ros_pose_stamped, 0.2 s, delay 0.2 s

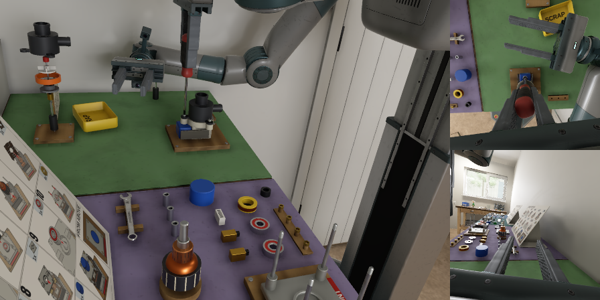R 654 -156 152, 26 97 0, 97 -26 0, 50. L 515 -183 212, 0 1 -100, 10 -99 -1, 29. Base. Camera 734 712 484, -31 -82 -48, -95 30 10
right_pose: {position: {x: 0.6541, y: -0.1558, z: 0.1525}, orientation: {x: -0.561, y: -0.431, z: -0.560, w: 0.432}}
right_gripper: {position: 0.0503}
left_pose: {position: {x: 0.5145, y: -0.1827, z: 0.2118}, orientation: {x: -0.999, y: -0.051, z: -0.002, w: 0.003}}
left_gripper: {position: 0.0288}
base: {forward: 0.0000, left: 0.0000, turn_left: 0.000}

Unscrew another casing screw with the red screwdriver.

right_pose: {position: {x: 0.6545, y: -0.1559, z: 0.1524}, orientation: {x: -0.561, y: -0.431, z: -0.559, w: 0.432}}
left_pose: {position: {x: 0.5155, y: -0.1844, z: 0.2068}, orientation: {x: -0.820, y: -0.572, z: 0.003, w: 0.000}}
left_gripper: {position: 0.0015}
base: {forward: 0.0001, left: -0.0001, turn_left: 0.000}
